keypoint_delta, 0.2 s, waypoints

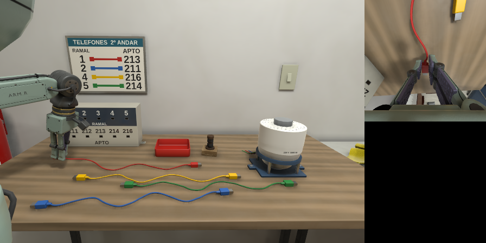R -415 304 612, -24 97 3, -12 0 -99, 16. Base. Camera 362, 0 29 96, 100 -1 0

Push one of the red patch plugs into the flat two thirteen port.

R505489502504500493501500526 B500499500
